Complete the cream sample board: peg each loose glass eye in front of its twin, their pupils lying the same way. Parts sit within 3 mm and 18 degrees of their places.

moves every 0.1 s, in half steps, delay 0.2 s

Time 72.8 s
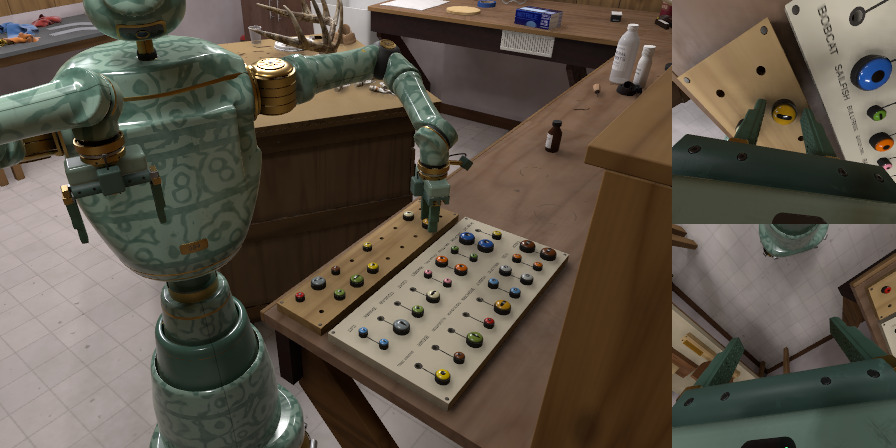C533 R414618433499600499590501545110e348570407 L553673516500600500514500401045e530594581

L500498500500500500460
L500498500500500500460
L500498500500500500463
hold
hold
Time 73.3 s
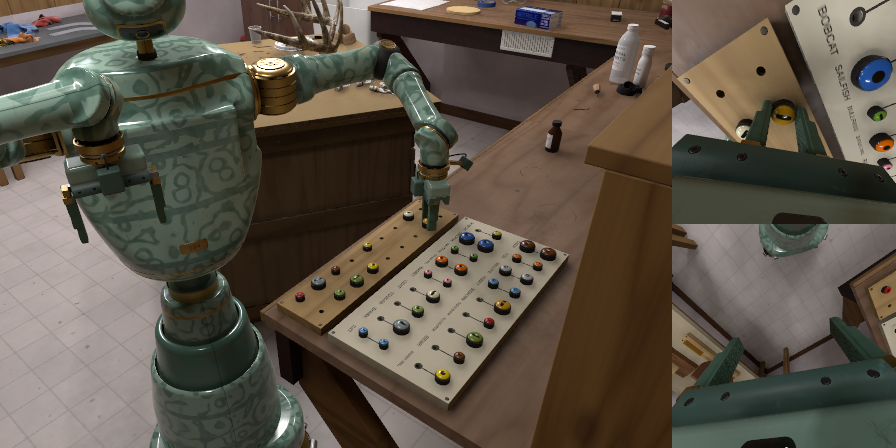C533 R414617433499600499590501545110e348570407 L553673517500600500514500401030e530594581

L500488500500502500500
L500472500500506500500
L501458491500512500500
L503454480500518500500
L509462458500524500500
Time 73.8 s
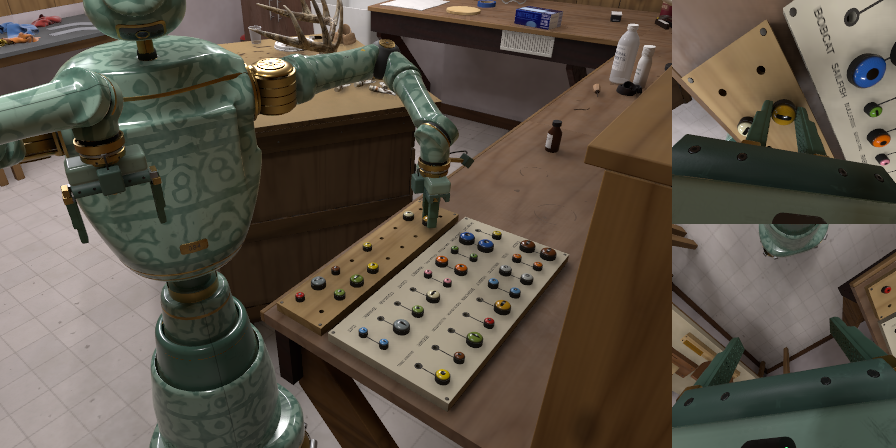C533 R414617433499600499590501545110e348570407 L554670516500600500512500401029e530594582

L516474436500528500500
L519484417500528500500
L519492407500528500500
L520498402499530498500
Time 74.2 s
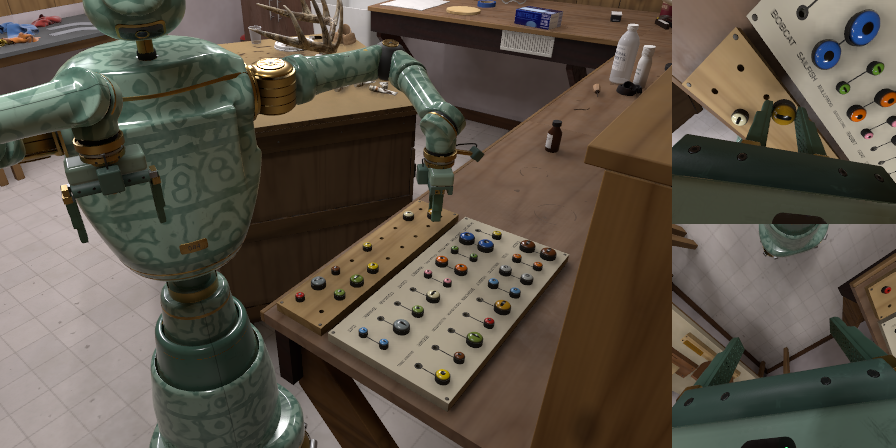C533 R414617433499600499590501544110e348570407 L555663510500600500498500400029e534593576

L522498401499530498500
L523498401497528499500
L523498401497528499500
L522498401499530498500e512500403
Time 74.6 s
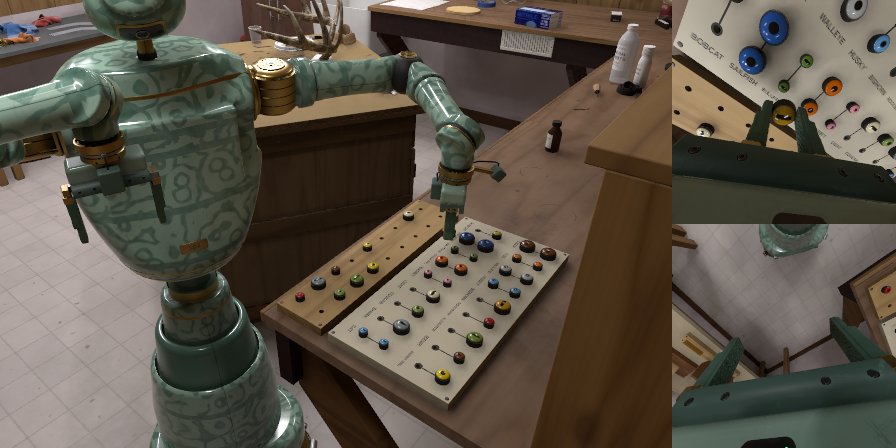C533 R414617433499600499590501545110e348570407 L559662490499600501476501403029e542596556

L522496401499530498500
L522500408497528499500
L518510415497528499500
L516520436499526496500
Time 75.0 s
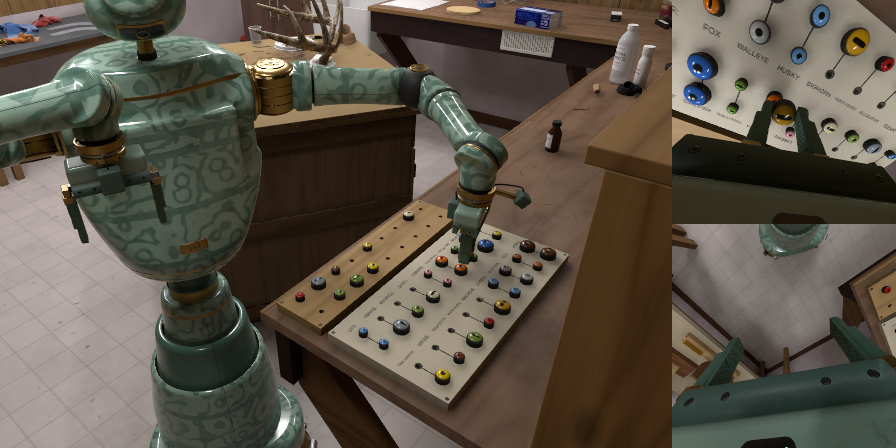C533 R414618433499600499590501545110e348570407 L564662468499600501456500410029e545596534

L511530457499524496500
L506530478497516499500
L504526494
L503514501499500498500
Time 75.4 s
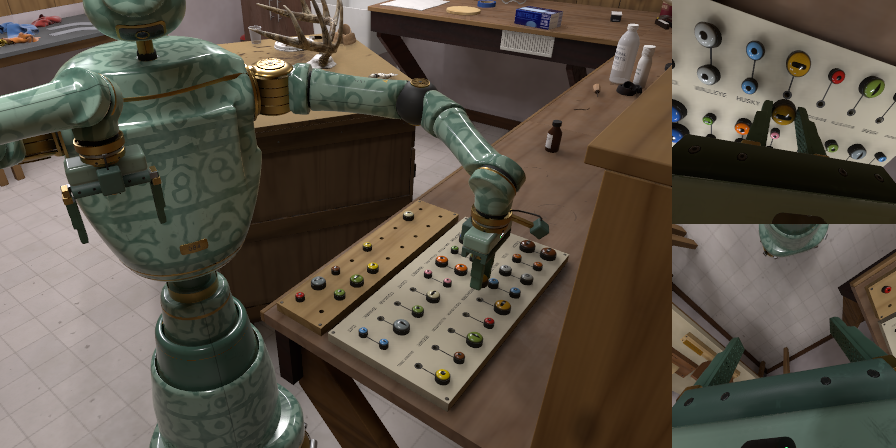C533 R414618433499600499590501545110e348570407 L568666451499600501437500422029e543599518

L501506502
hold
hold
hold
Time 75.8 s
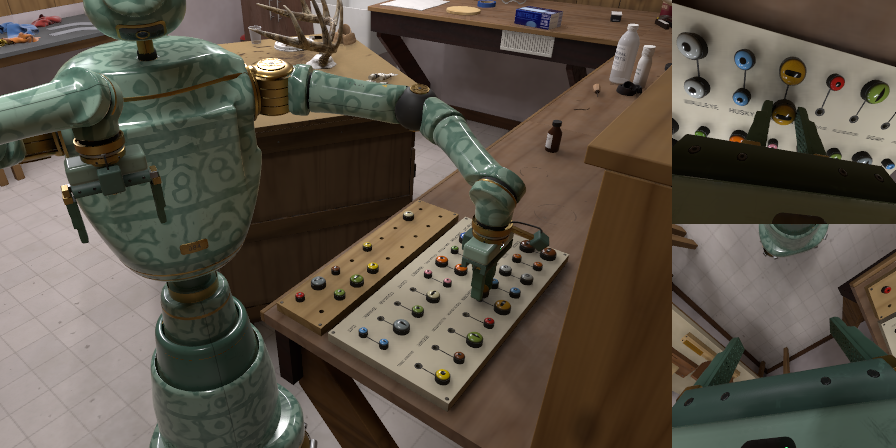C533 R414617433499600499590501545110e348570407 L568670450500600500435500424029e543600517

L501500502
L501502502
L501506502
L500508500
L500510500
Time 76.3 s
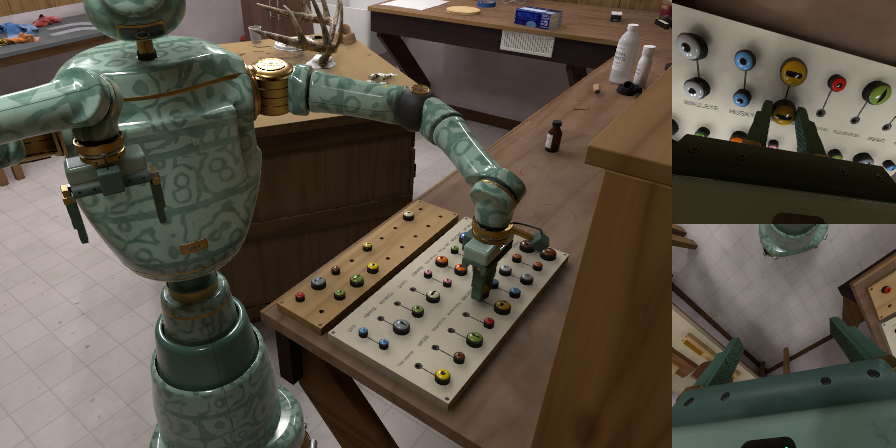C533 R414618433499600499590501545110e348570407 L568671450500600500435500424029e543601517

L500510500
L500512500
L500512500
L500508500
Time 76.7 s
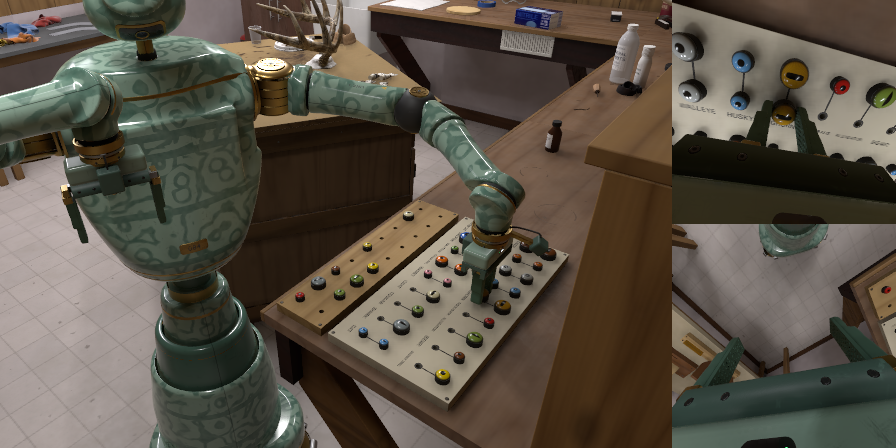C533 R414617433499600499590501545110e348570407 L568673450500600500435500424029e542602516

L500502500
hold
hold
L500502500500500500510
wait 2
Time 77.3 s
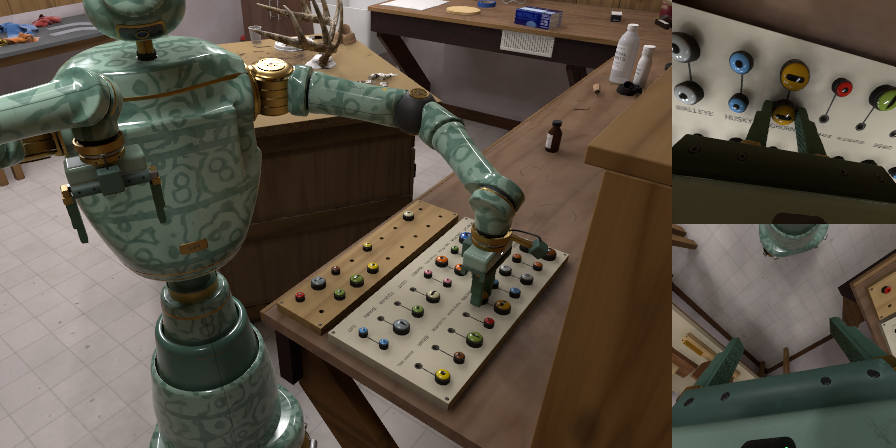C533 R414617433499600499590501545110e348570407 L568674450500600500435500424029e542602516

hold
L498494501
L498482501500496500500
L497468503500490500500
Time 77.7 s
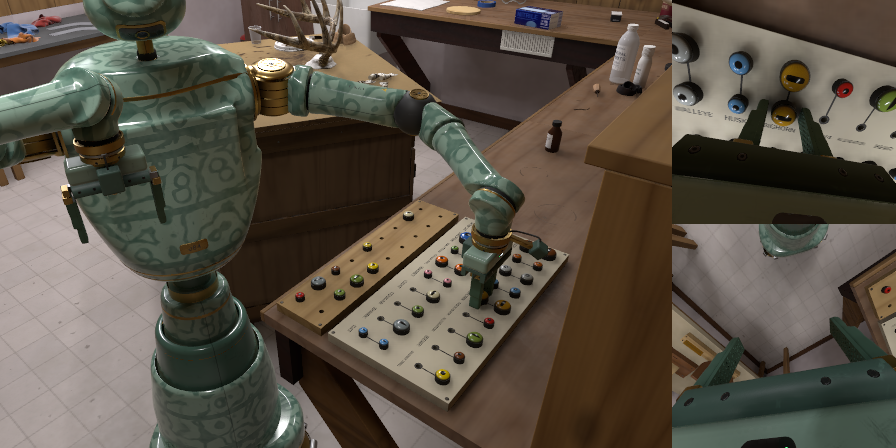C533 R414618433499600499590501545110e348570407 L568674450500600500435500424039e542602516

L487462511500482500500
L473464525500476500500
L454472542500472500500
L439482554501470502500
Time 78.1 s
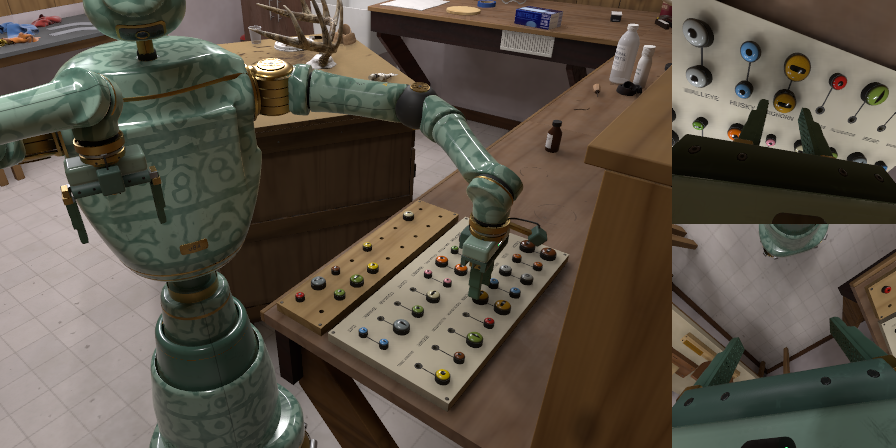C533 R414618433499600499590501545110e348570407 L567668451500600500443500418039e543600518

L430492562501470502500
L423500567501470502500
L419502568501468502500
L421500567501468502500
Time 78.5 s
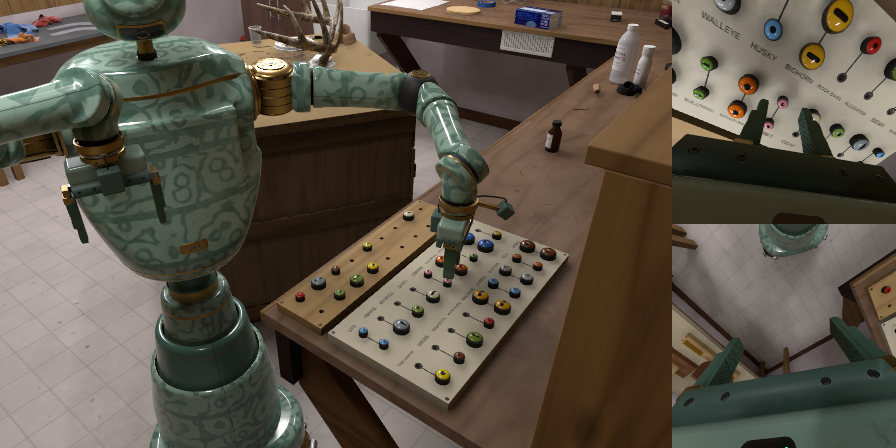C533 R414618433499600499590501545110e348570407 L553665463501600499462500407039e545598533

L421500567503468501500
L422502569503470501500
L420502570501470502500
L423504567501468502500
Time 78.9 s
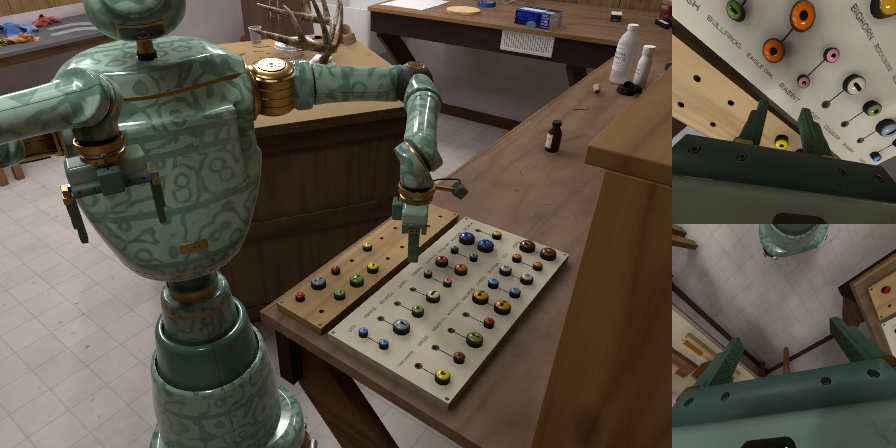C533 R414617433499600499590501544110e348570407 L536665477501600500485500401039e544598547

L429510560501468502500
L441520551503470501500
L458528536503474501500
L475532523501482502500
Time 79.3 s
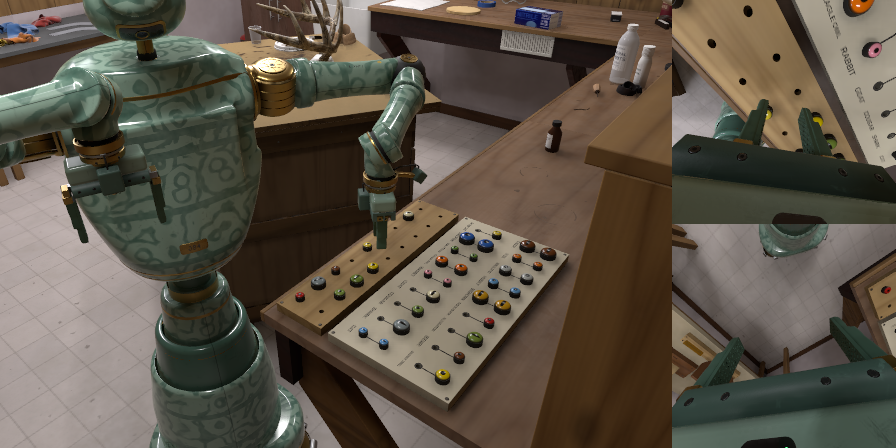C533 R414617433499600499590501545110e348570407 L521666491501600499508499400039e541597559

L489530511501492502500
L497522503
hold
L500502500
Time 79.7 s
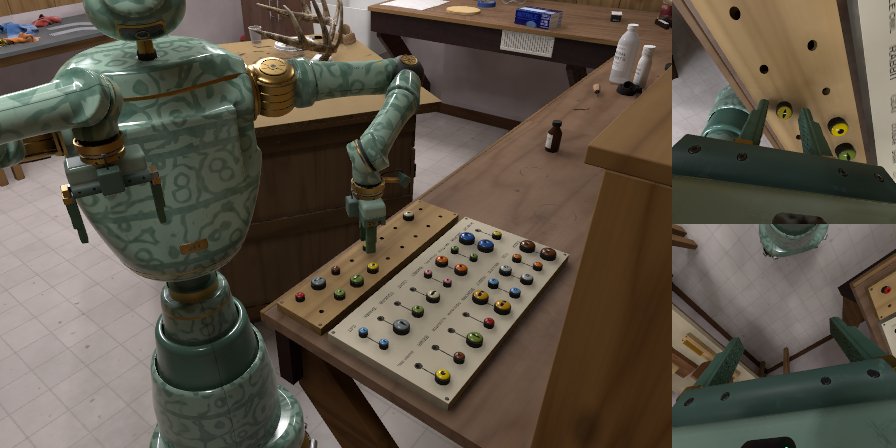C533 R414617433499600499590501545110e348570407 L516672495500600500519500402039e541597560

hold
hold
L498500501500500500461
hold
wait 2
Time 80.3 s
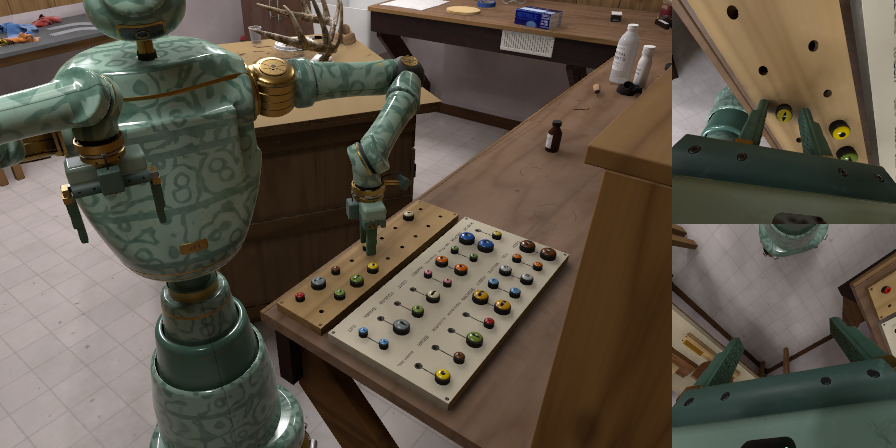C533 R414617433499600499590501545110e348570407 L516673495500600500519500402038e541598560

L500492500
L500476500500504500500
L504462500500510500500
L514456503500516500500
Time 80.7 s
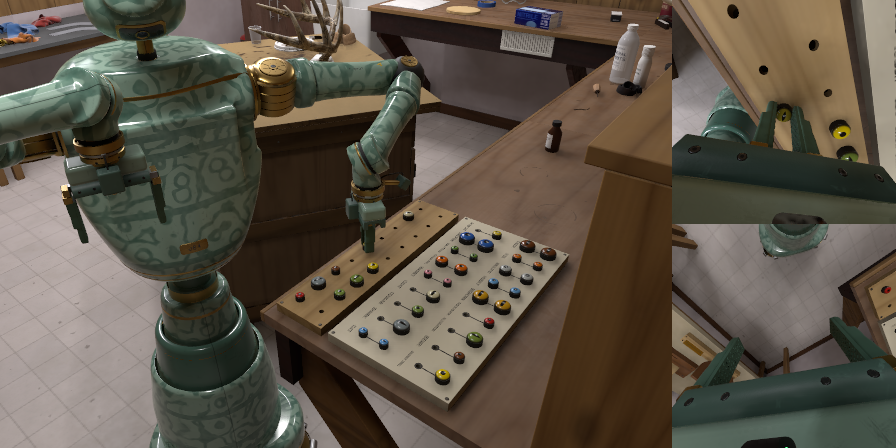C533 R414617433499600499590501545110e348570407 L516673495500600500519500402019e541598560

L531458509500524500500
L555468515500528500500
L574480518500530500500
L588492521500530500500
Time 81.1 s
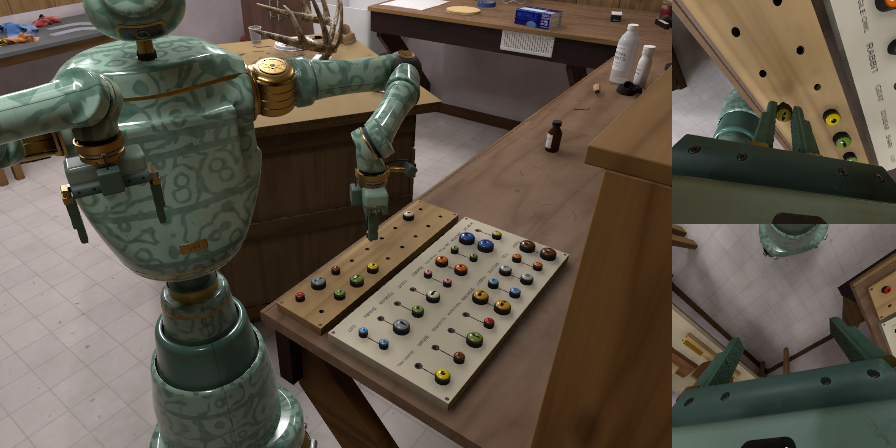C533 R414618433499600499590501545110e348570407 L520664495500600500507500400019e539595564

Re502500499 L595498523500532500500e486498529
L597498522500532500500
L597498522499532498500
L596500525499532498500
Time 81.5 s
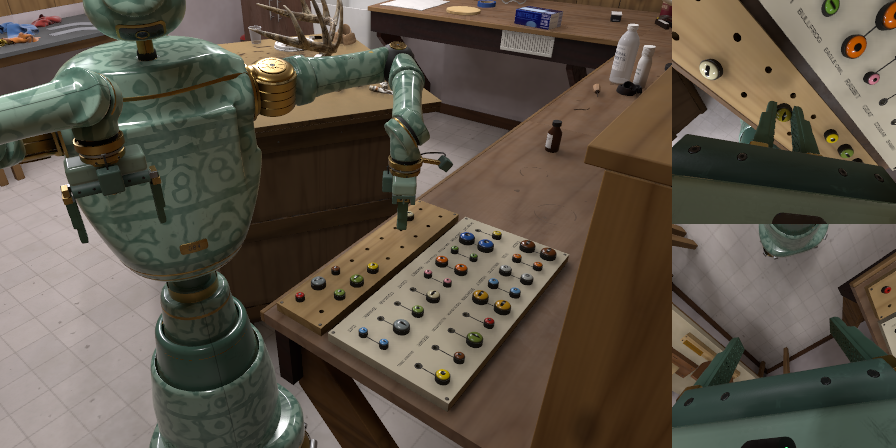C533 R414617433499600499590501544110e348570407 L538662500499600500484500401019e536593571

L595500523499530498500
L597500524499530498500
L595502523499532498500
L587506520499532498500
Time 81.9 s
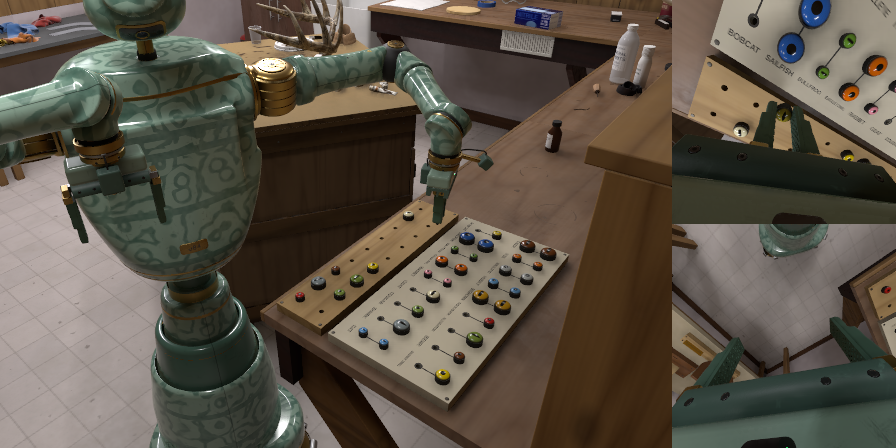C533 R414617433499600499590501545110e348570407 L556662504499600500464500407019e536593572

L571516517499530498500
L551526510499526498500
L531530507501520497500
L512528504501510497500
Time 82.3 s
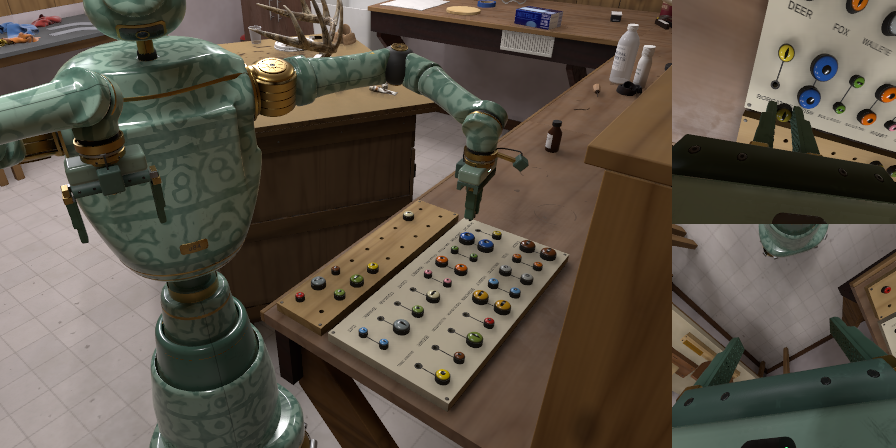C533 R414617433499600499590501545110e348570407 L577663510499600500442499419019e538594568

L503520501
hold
hold
hold
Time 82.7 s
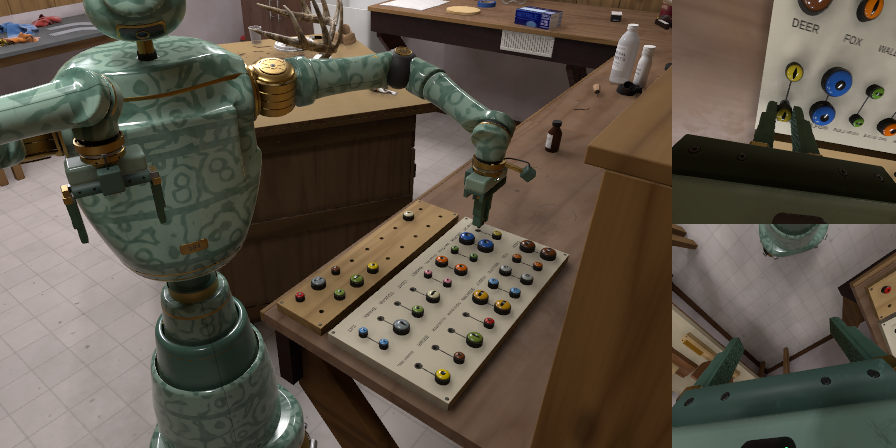C533 R414617433499600499590501545110e348570407 L581669511500600500435500424019e539595566

L497500499
L497502499
L499506498
L499508498
L500510500
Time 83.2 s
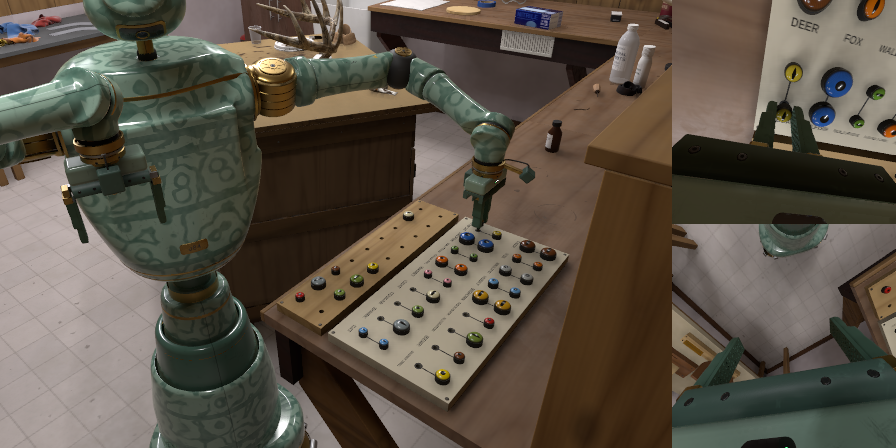C533 R414617433499600499590501545110e348570407 L581670510500600500435500424019e539595566

L499510503
L500512500
L500512500
L500510500
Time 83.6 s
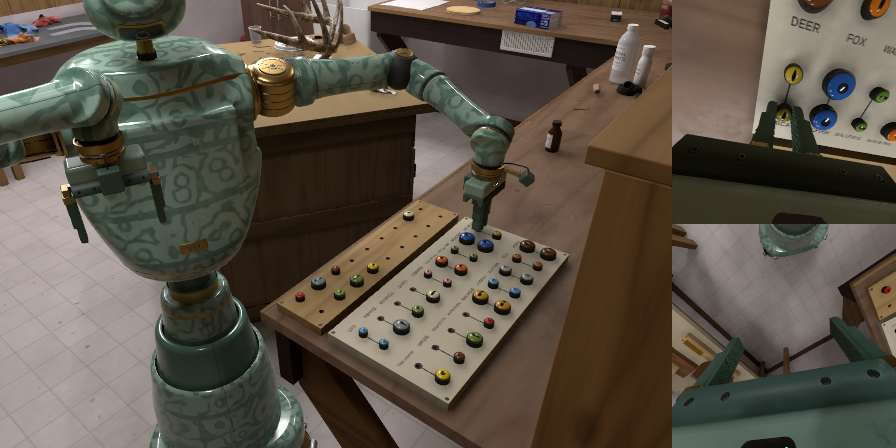C533 R414617433499600499590501545110e348570407 L581672510500600500435500424019e539595565

L500506500
hold
hold
L500500500
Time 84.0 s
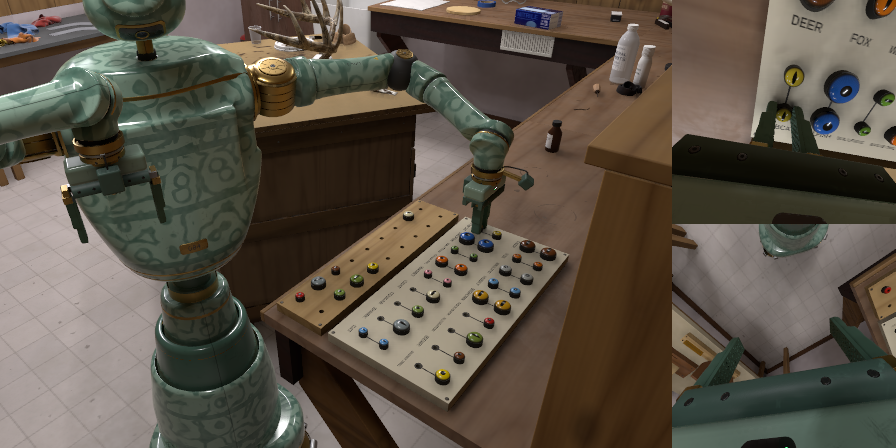C533 R414617433499600499590501545110e348570407 L581674510500600500435500424019e539595565

hold
hold
hold
L500500500500500500523
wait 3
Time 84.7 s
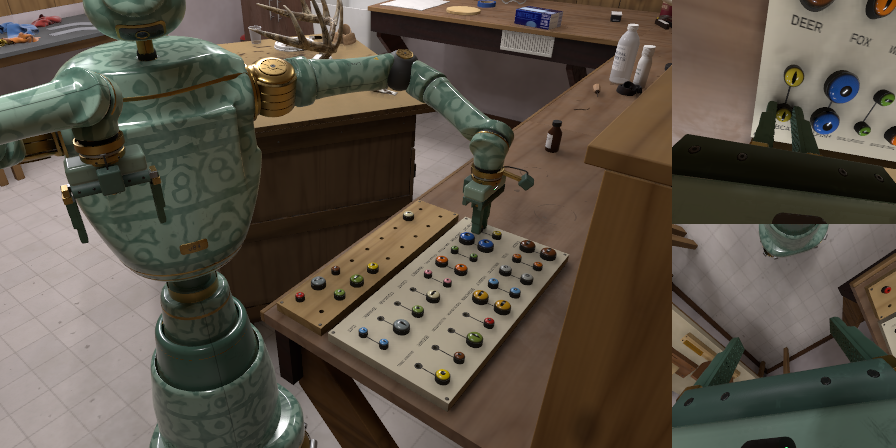C533 R414617433499600499590501545110e348570407 L581674510500600500435500424034e539595565

hold
L500490500500504500500
L498478501500508500500
L493468505500516500500
L488462507500524500500
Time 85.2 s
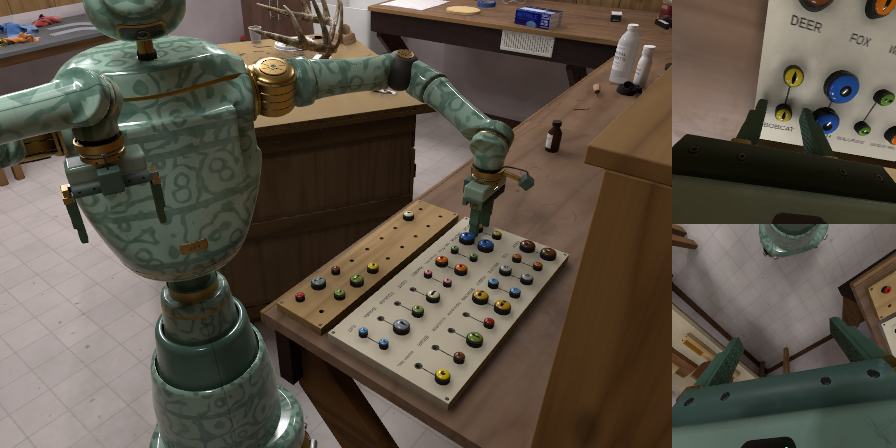C533 R414617433499600499590501545110e348570407 L581674510500600500434500425042e539595565

L474466510500532500500
L461476515500538500500
L452488519498538501500
L444496522500538500500
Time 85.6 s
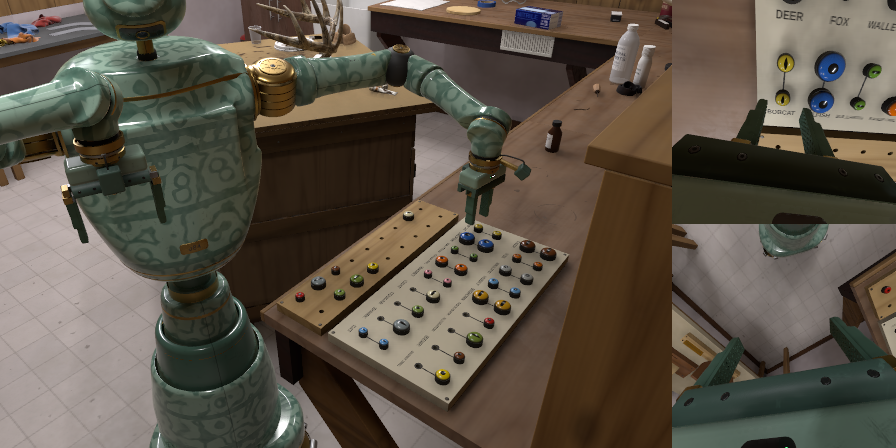C533 R414617433499600499590501545110e348570407 L578666511500600501422500437042e537593569

L442500523500540500500
L442500523500540500500
L443500524501538502500
L443500524501538502500
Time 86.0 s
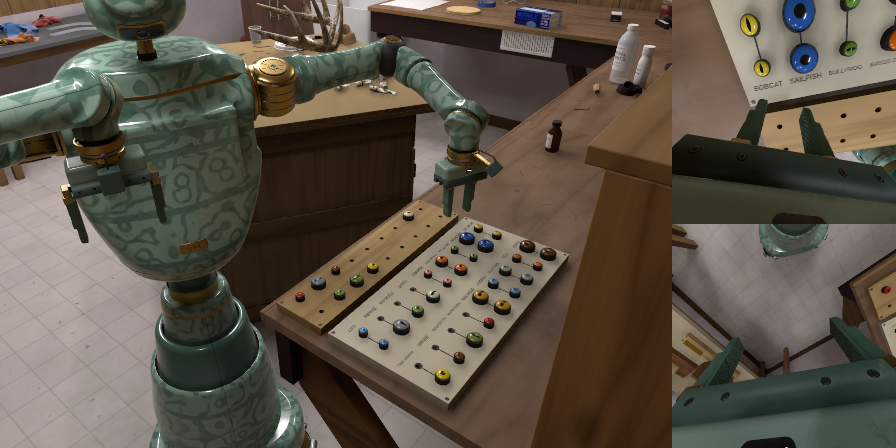C533 R414617433499600499590501545110e348570407 L567664516501600500407501463042e533590577

L442500523500538500500e473490534
L440500523500538500500e472492532
L444506522501538502500
L452512519501538502500
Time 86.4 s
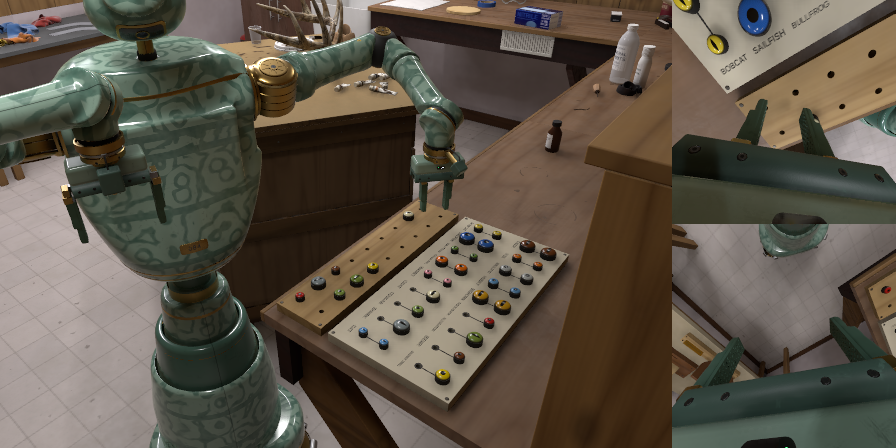C533 R414618433499600499590501545110e348570407 L555664521501600500400501491042e527587584

L463522515501536502500
L475532512500530500500
L487532505500520500500
L494526502
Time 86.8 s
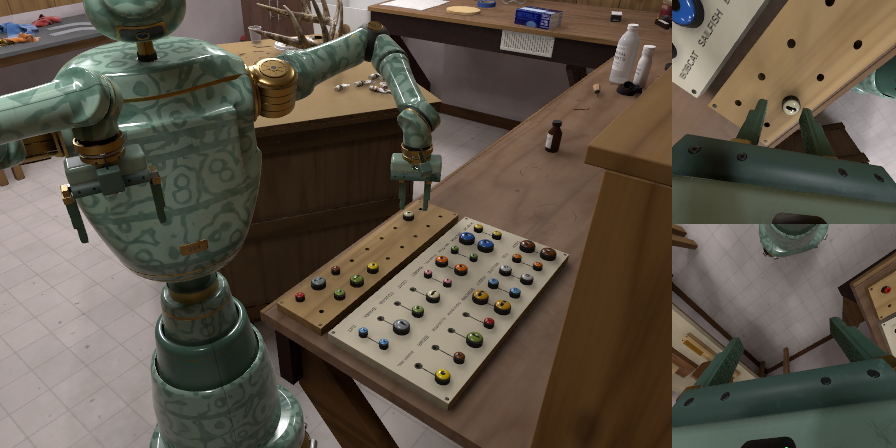C533 R414617433499600499590501544110e348570407 L545666524500600500401500516042e523585588

L498516501
hold
hold
L500500500500500500460
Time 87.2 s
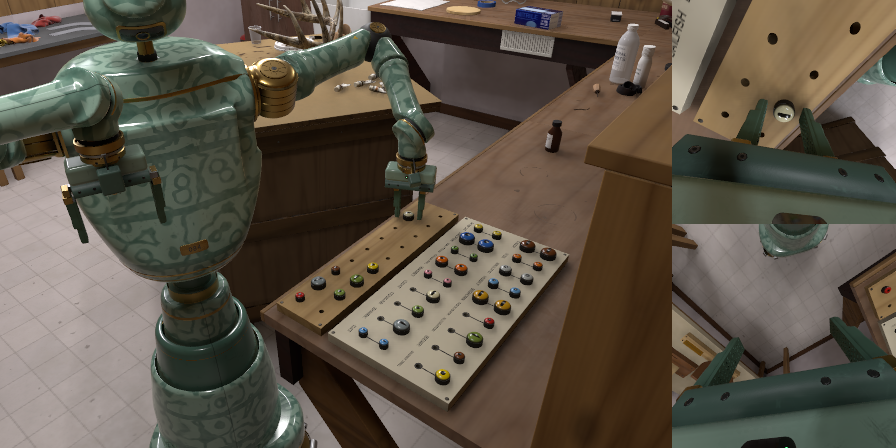C533 R414617433499600499590501545110e348571407 L542673525500600500404500528042e524585587

L500500500500500500460
L500500500500500500460
hold
L500498500
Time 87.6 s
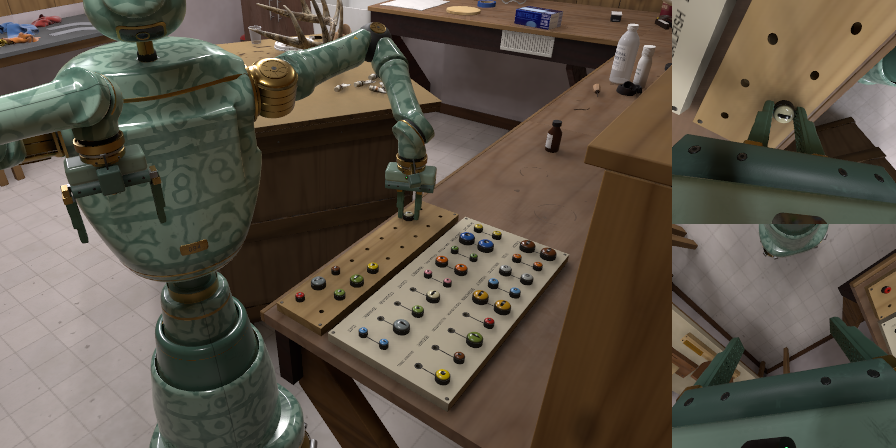C533 R414617433499600499590501545110e348571407 L543673525500600500404500528026e524585587

L500486500500496500500
L498470501500492500500
L498458494498486501500
L497454482498478501500e498506505
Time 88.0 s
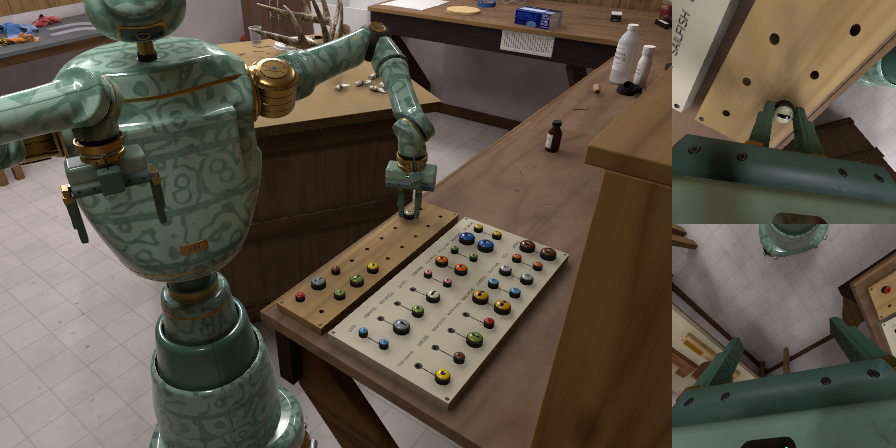C533 R414618433499600499590501545110e348571407 L543671525500600500404500526025e524585588

L496462463501472502500
L495474444503468501500
L494486429502466499500
L492494419500464500500
